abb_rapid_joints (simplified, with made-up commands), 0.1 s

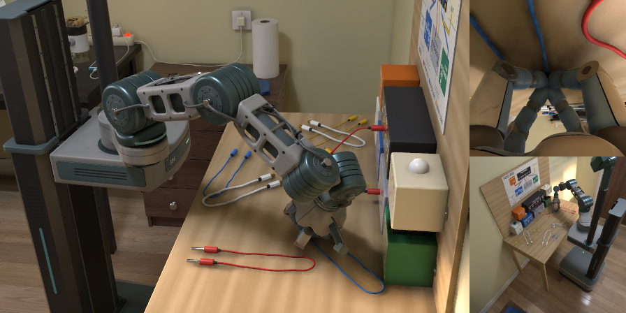R joints 53 -29 66 65 -62 70 -138, 523 -141 800, -32 49 -81, -91 8 41, 3, tips 0 -14 152, 13 0 153, 0 8 151, -8 0 151. Torso joints 562. Base. Camera 676 -1212 1551, -24 85 -47, 97 25 -5
MoveAbsJ [53.5,-28.5,65.9,65.2,-62.4,69.7,-138.2], v10, fine, tool0;
g_MoveTo 2.9;
Set_thumb [0.0,-13.7,152.4];
Set_index [13.3,0.0,152.9];
Set_middle [0.0,8.2,150.6];
Set_ring [-8.3,0.0,150.5];
Set_torso [561.5];
Set_base [0.0,0.0,0.0];

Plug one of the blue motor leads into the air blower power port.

MoveAbsJ [52.8,-27.5,64.8,66.3,-63.5,70.0,-137.2], v50, fine, tool0;
g_MoveTo 0.0;
Set_thumb [0.0,8.0,137.3];
Set_index [-22.4,0.0,123.7];
Set_middle [0.0,-21.8,125.6];
Set_ring [21.6,0.0,125.5];
Set_base [0.2,0.0,0.0];
